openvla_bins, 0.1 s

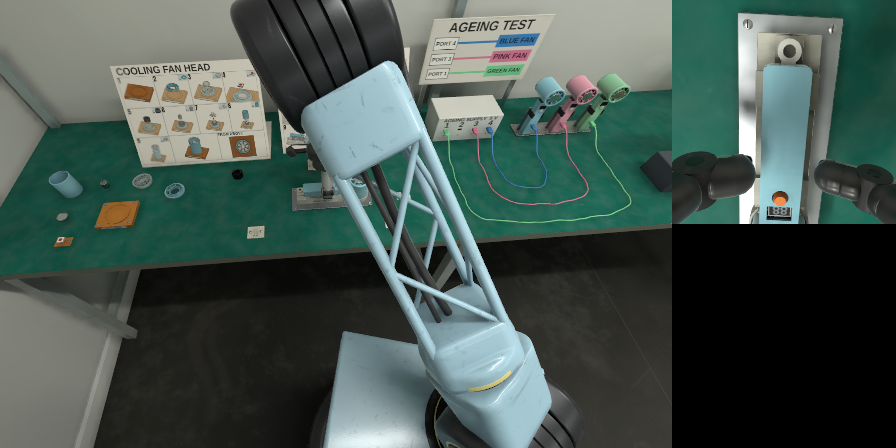R -29 -118 954, -2 56 83, -9 -82 56, 38, tips 0 -31 158, 30 122 160, 0 30 161, -30 119 162. Camera 796, 0 -55 -83

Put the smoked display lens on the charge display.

128 126 125 128 128 128 61 128 128 128 128 129 127 128 128 128 128 128 128
